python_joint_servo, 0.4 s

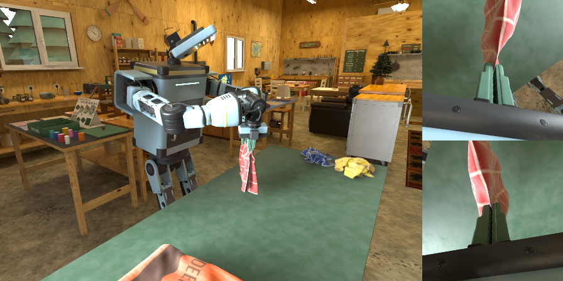R joints 84 16 -73 72 87 -96 -77, 501 -55 1026, -15 17 -97, 75 66 0, 3. L joints 84 28 -80 112 70 -84 34, 416 35 1027, 19 -22 -96, -75 -66 0, 3. Torso joints 516. Base. Camera 985 -943 1374, -59 75 -29, 79 61 -2
right.servo_j([1.471, 0.281, -1.267, 1.261, 1.510, -1.676, -1.340])
right.gripper.move(0.003)
left.servo_j([1.461, 0.481, -1.390, 1.951, 1.227, -1.459, 0.588])
left.gripper.move(0.003)
torso.move(0.516)
base.move(0.000, 0.000, 0.000)

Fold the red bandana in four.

right.servo_j([1.458, 0.308, -1.246, 1.284, 1.465, -1.621, -1.114])
right.gripper.move(0.001)
left.servo_j([1.471, 0.507, -1.375, 1.804, 1.324, -1.399, 0.164])
left.gripper.move(0.002)
